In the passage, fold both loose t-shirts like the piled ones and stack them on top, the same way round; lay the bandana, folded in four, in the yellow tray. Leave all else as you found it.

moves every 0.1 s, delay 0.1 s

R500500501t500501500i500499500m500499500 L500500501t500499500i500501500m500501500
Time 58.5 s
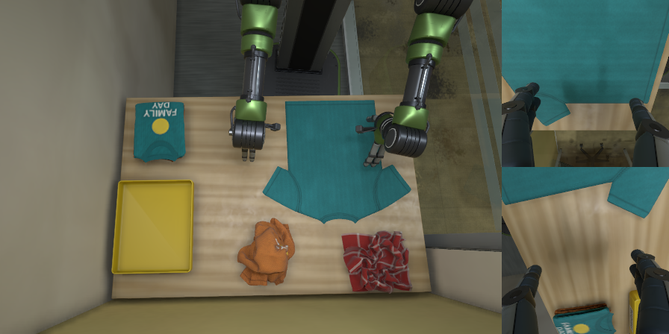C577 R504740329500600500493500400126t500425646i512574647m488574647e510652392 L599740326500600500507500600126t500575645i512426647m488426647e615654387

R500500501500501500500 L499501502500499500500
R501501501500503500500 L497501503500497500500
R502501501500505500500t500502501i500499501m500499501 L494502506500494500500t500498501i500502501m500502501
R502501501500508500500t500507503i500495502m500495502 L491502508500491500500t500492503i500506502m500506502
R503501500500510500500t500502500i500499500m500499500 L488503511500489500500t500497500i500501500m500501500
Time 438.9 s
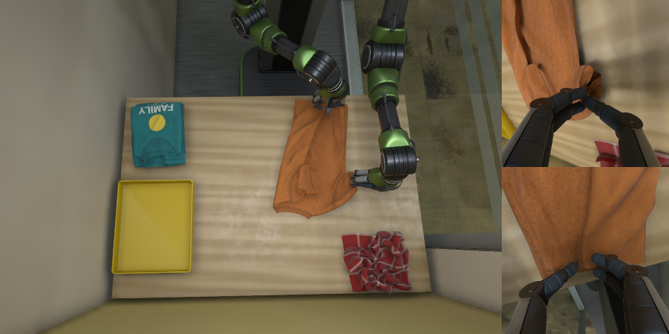C577 R571763366500600500402500521019t500481646i512517647m488518647e504736434 L593757295460591503586539468000t500505642i512493644m488493644e603714384

R500507499500502500500
R500507499500502500500
R501507500
R500507500500501500500
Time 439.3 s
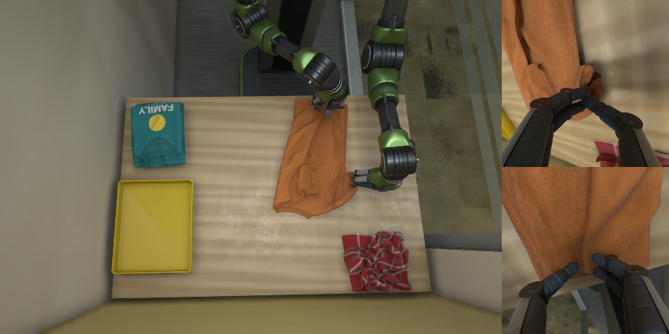C577 R572765365500600500403500523019t500481646i512517647m488518647e504736434 L593757295460591503586539468000t500505642i512493644m488493644e603714384

R500507500
R500506500
hold
R500503501
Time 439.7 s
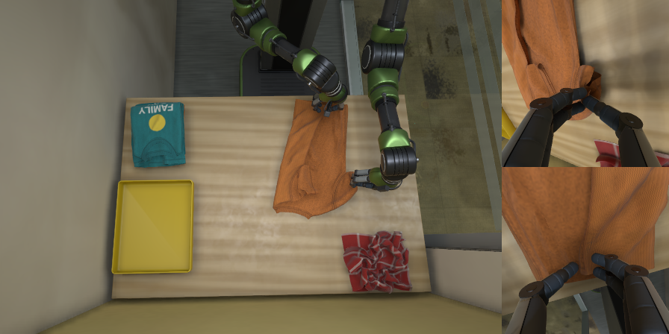C577 R572767365500600500403500524019t500481646i512517647m488518647e503737434 L593757295460591503586539468000t500505642i512493644m488493644e603714384

hold
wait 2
R499501501t500503499i500497499m500498499
R498500501t500507498i500494498m500494498
R498500502t500513495i500489496m500490496
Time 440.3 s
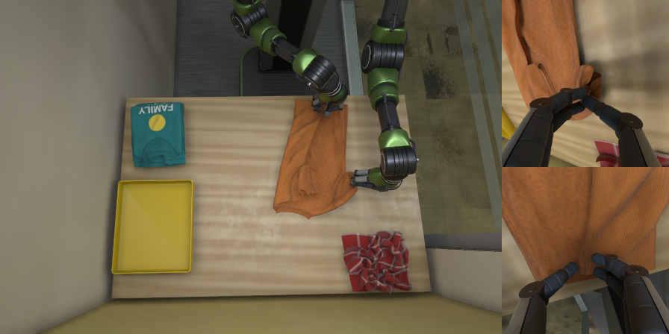C577 R572767365500600500403500524019t500481645i512517647m488518647e503737434 L593757295460591503586539468000t500505642i512493644m488493644e603714384

R498500502t500518492i500485495m500485495
R498501502t500517491i500486494m500485494
R498501501t500512494i500489496m500489496
R498501501t500512494m500490496
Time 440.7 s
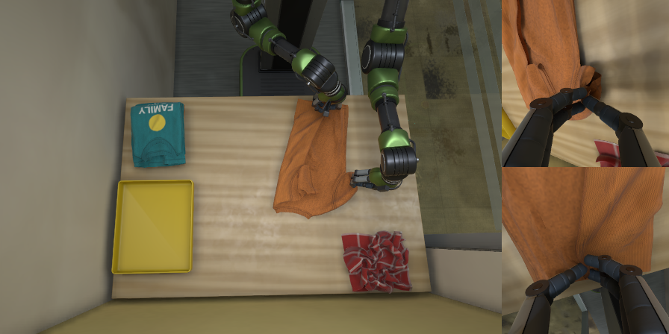C577 R571767365500600500403500524000t500494641i512507643m488508643e503737435 L593757295460591503586539468000t500505642i512493644m488493644e603714384

R498500501
R498500501i500489495m500489496
R498500501t500513494
hold
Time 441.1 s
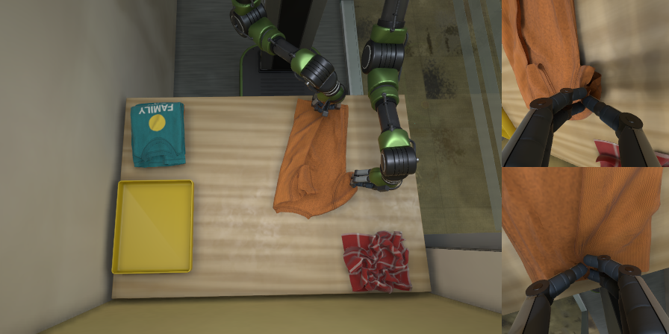C577 R570767366500600500403500524000t500494641i512506644m488507643e502737435 L593757295460591503586539468000t500505642i512493644m488493644e603714384

R499501501
Ri500488495m500489495
Rt500513493
Rm500488495
Rt500514493
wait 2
R499498501
R499495501i500487494
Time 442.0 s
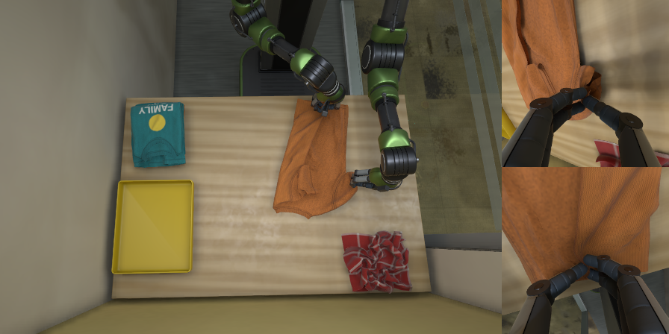C577 R570767366500600500403500524000t500494642i512506644m488507644e502737435 L593757295460591503586539468000t500505642i512493644m488493644e603714384

R497491501
R496489502500499500500
R494486502
R493485502500498500500
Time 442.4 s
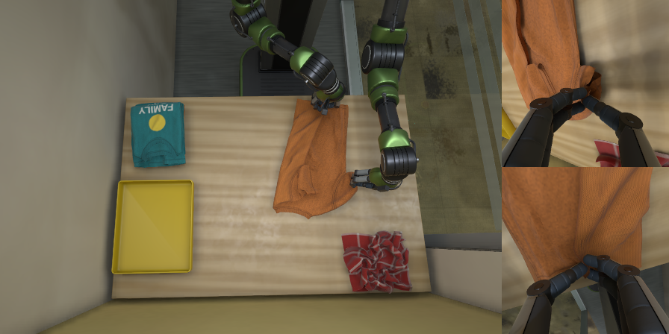C577 R569764366500600500403500523000t500494642i512506644m488507644e502737435 L593757295460591503586539468000t500505642i512493644m488493644e603714384

R491485501
R490485501
R488486501500499500500
R486487501
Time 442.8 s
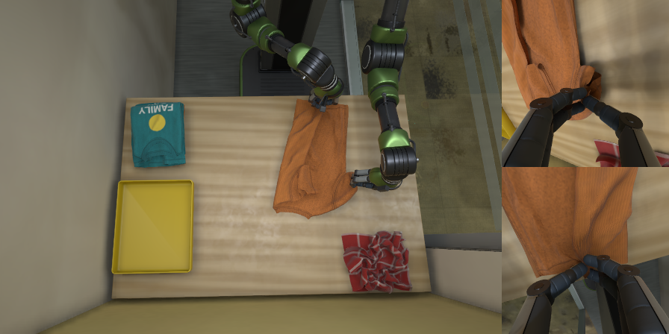C577 R566758366500600500402500522000t500494642i512506644m488507644e502737435 L593757295460591503586539468000t500505642i512493644m488493644e603714384

R484488501
R483489501500499500500
R483490501
R483492501
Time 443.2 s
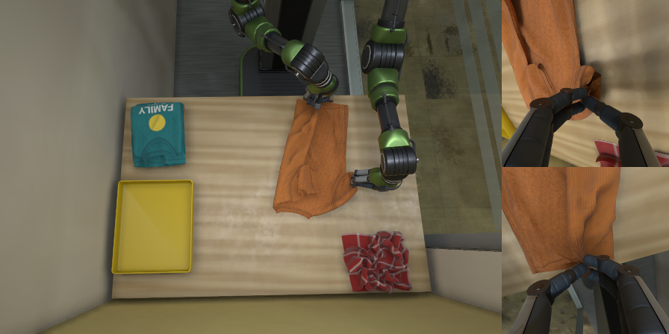C577 R560754366500600500402500521000t500494642i512506644m488507644e501737435 L593757295460591503586539468000t500505642i512493644m488493644e603714384

R483492500500499500500
R482493500
R482493500500498501500
R481494500
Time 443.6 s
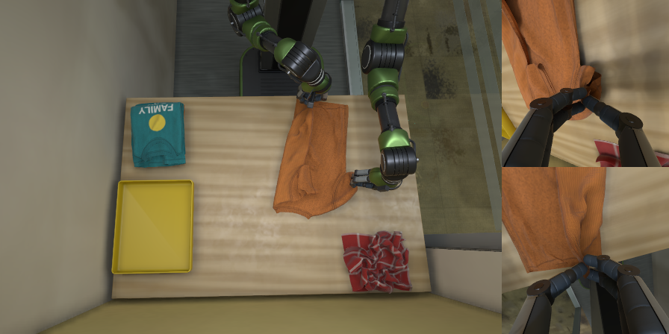C577 R554751366500600500402501520000t500494642i512506644m488507644e500737436 L593757295460591503586539468000t500505642i512493644m488493644e603714384

R481495500
R481497500500499500500
R481499501500498500500
R481500501500498500500
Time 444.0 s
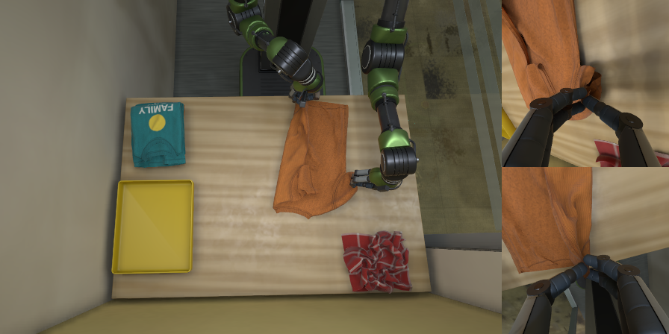C577 R547749366500600500402500518000t500494642i512506644m488507644e499737436 L593757295460591503586539468000t500505642i512493644m488493644e603714384

R481503501500498500500
R481506500500498500500
R482508501500498500500
R483510501500498501500
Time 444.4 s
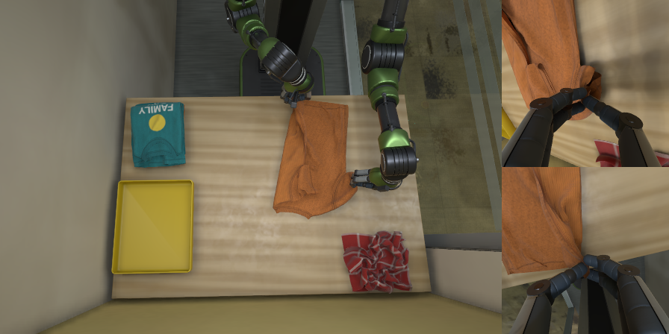C577 R539750365500600500401500515000t500494642i512506644m488507644e497737439 L593757295460591503586539468000t500505642i512493644m488493644e603714384

R484511501
R485512502
R487512503
R489512503
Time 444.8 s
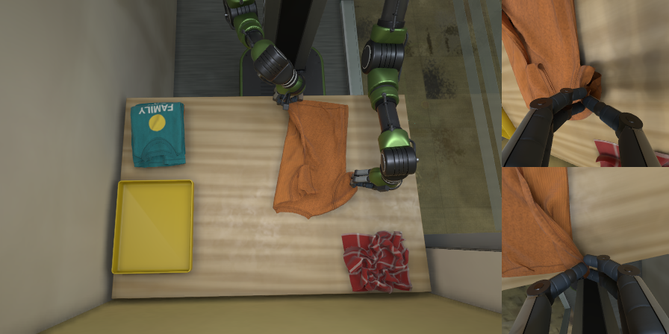C577 R534754366500600500401500514000t500494642i512506644m488507644e496737441 L593757295460591503586539468000t500505642i512493644m488493644e603714384

R492510502
R494508502
hold
hold
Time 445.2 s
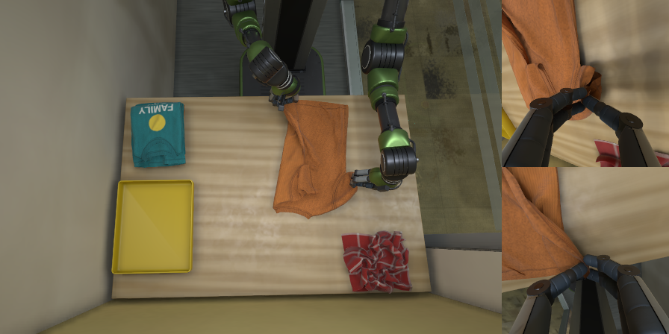C577 R532757366499600500401499514000t500494642i512506644m488507644e495737445 L593757295460592503586539468000t500505642i512493644m488493644e603714384

R500501501
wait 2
R498501501500500499500
R496503500
R493505500500499499500
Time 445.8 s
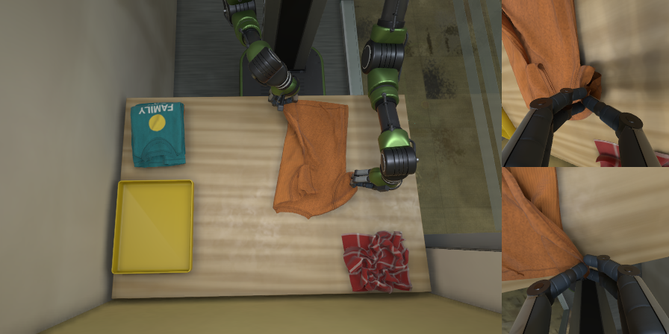C577 R531757366500600500401500514000t500494642i512506644m488507644e495737445 L593757295460592503586539468000t500505642i512493644m488493644e603714384

R491506500
R489508500
R489510500
R490511501
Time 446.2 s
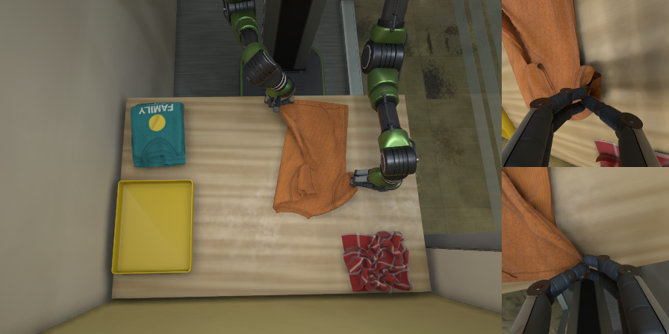C577 R528759366501600500401501513000t500494642i512506644m488507644e495737446 L593757295460592503586539468000t500505642i512493644m488493644e603714384

R492511501
R494509500
R496507500
hold
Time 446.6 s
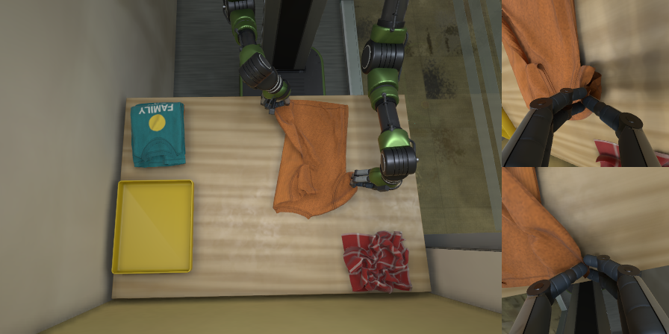C577 R525763366501600500401501513000t500494642i512506644m488507644e495737448 L593757295460592503586539468000t500505642i512493644m488493644e603714384

hold
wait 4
R501499501
R503497502
R505494503
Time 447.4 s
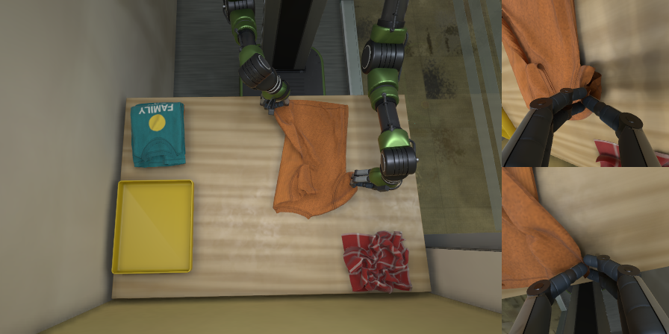C577 R525763366501600500401501513000t500494642i512506644m488507644e495737448 L593757295460592503586539468000t500505642i512493644m488493644e603714384

R507492504
R510492504
R513492504
R515493503499501498500
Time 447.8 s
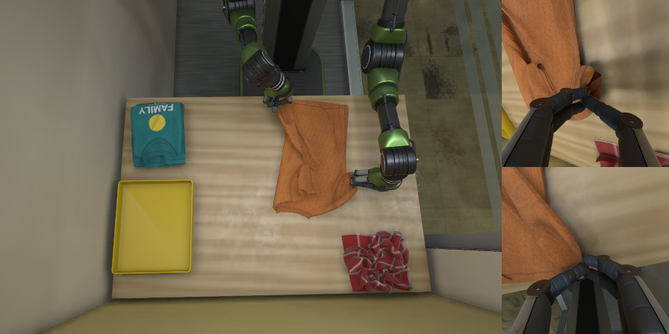C577 R528760367500600500401500513000t500494642i512506644m488507644e495737448 L593757295460592503586539468000t500505642i512493644m488493644e603714384

R516495504499500496500
R516497504499500495500
R517499504500500495500
R517501504500500495500
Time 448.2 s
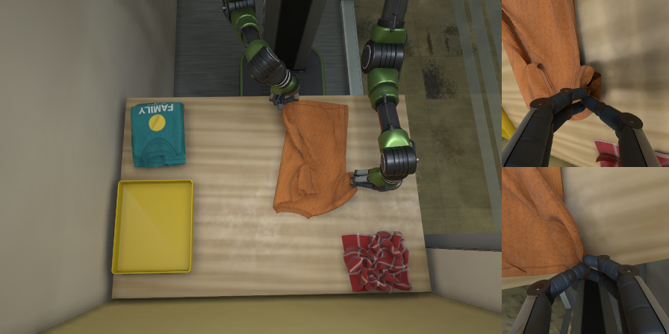C577 R534758368505600499401505513000t500494642i512506644m488507644e495737448 L593757295460592503586539468000t500505642i512493644m488493644e603714384

R517504504499500495500
R516506504499500495500
R515507504499500495500
R515508504499500495500
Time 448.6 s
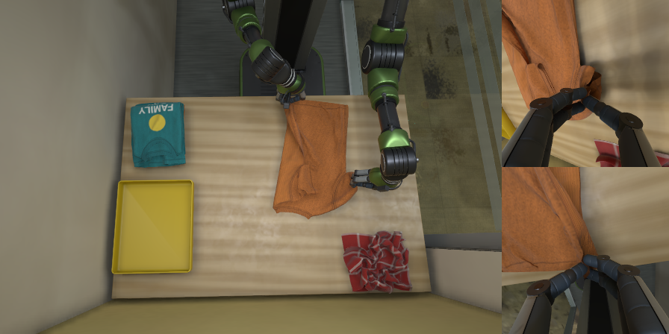C577 R541759369511599498402511513000t500494642i512506644m488507644e494737450 L593757295460592503586539468000t500505642i512493644m488493644e603714384

R514508503499500496500
R513509502499500496500
R511509502
R508509502500500497500
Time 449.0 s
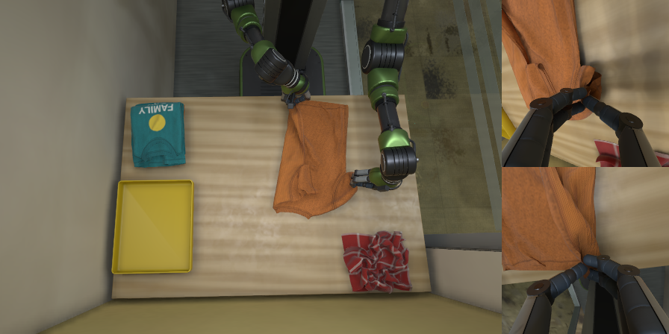C577 R545762370515599498402516513000t500494642i512506644m488507644e493737451 L593757295460592503586539468000t500505642i512493644m488493644e603714384

R506507502
hold
hold
hold
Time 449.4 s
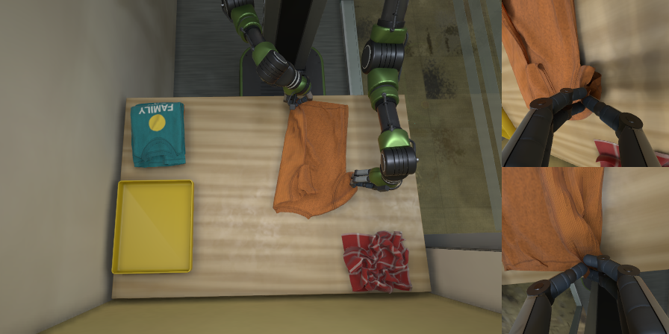C577 R547764370517598498402518513000t500494642i512506644m488507644e493737452 L593757295460592503586539468000t500505642i512493644m488493644e603714384

hold
R498499500 L499502501499500499500
R497497500500500501500 L497503502499500498500
R494495500 L496505502499500496500
R492493500500500502500 L495507503499500495500
R489491500500500503500 L494508503499500494500
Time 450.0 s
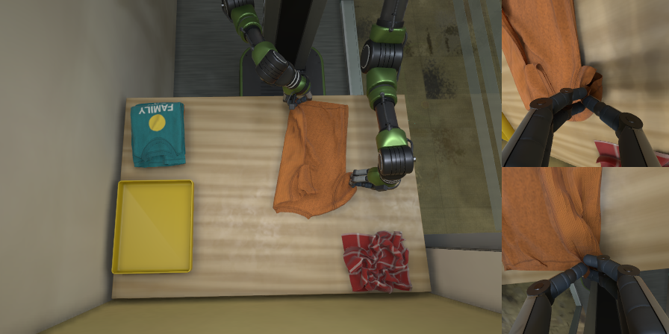C577 R546763370517599498402517513000t500494642i512506644m488507644e493737451 L592758295462592502587537468000t500505642i512493644m488493644e603715384

R488491499500500504500 L493509503499500493500
R487492499501500504500 L492509503499500492500
R486493498501500504500 L493508503499500492500
R485494498501500504500 L494507503499500493500
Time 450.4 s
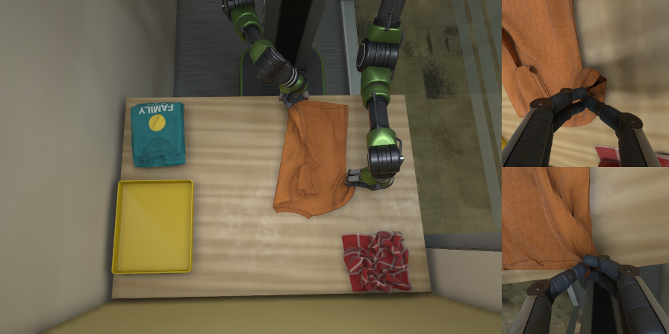C577 R542760369513599498402513513000t500494642i512506644m488507644e494737450 L590761296470595501590529467000t500505642i512493644m488493644e600716386

R485495498500500504500 L495507502499500493500
R486496498500500504500 L495506502499500494500
R488497498500500504500 L495505501499500495500
R490498498 L497504501499500496500
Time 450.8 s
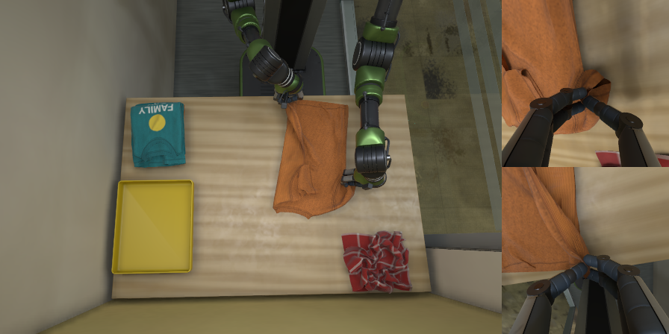C577 R536757368508600499401508513000t500494642i512506644m488507644e495737448 L588763296479598500592520467000t500505642i512493644m488493644e596716387

R493499499500500502500 L498503501499500497500
R496500500
hold
hold
